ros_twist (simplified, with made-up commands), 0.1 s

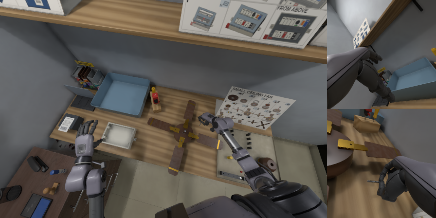R 378 -402 38, -3 13 -99, 97 23 0, 0, tips 15 38 108, 21 50 109, 5 44 67, -12 41 60, -27 39 54. L 448 280 328, 70 -12 -71, -70 12 -71, 96, tips 15 12 123, 26 -105 124, 5 -106 125, -16 -106 122, -40 -102 103. Base. Head -18 66. Camera 217 -18 915, 39 -13 -91, -31 -95 0

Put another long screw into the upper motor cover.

right_twist: {linear: {x: 0.001, y: -0.001, z: 0.009}, angular: {x: 0.00, y: 0.00, z: 0.00}}
right_gripper: {position: 0.000}
right_thumb: {thumb_x: 0.000, thumb_y: 0.000, thumb_z: 0.000}
right_index: {index_x: 0.000, index_y: 0.000, index_z: 0.000}
right_middle: {middle_x: 0.000, middle_y: 0.000, middle_z: 0.000}
right_ring: {ring_x: 0.000, ring_y: 0.000, ring_z: 0.000}
right_little: {little_x: 0.000, little_y: 0.000, little_z: 0.000}
left_twist: {linear: {x: 0.000, y: 0.000, z: 0.000}, angular: {x: 0.00, y: 0.00, z: 0.00}}
left_gripper: {position: 0.096}
left_thumb: {thumb_x: 0.000, thumb_y: 0.000, thumb_z: 0.000}
left_index: {index_x: 0.000, index_y: 0.000, index_z: 0.000}
left_middle: {middle_x: 0.000, middle_y: 0.000, middle_z: 0.000}
left_ring: {ring_x: 0.000, ring_y: 0.000, ring_z: 0.000}
left_little: {little_x: 0.000, little_y: 0.000, little_z: 0.000}
cmd_vel: {linear: {x: 0.000, y: 0.000}, angular: {z: 0.00}}
head: {pan: 0.00, tilt: 0.00}
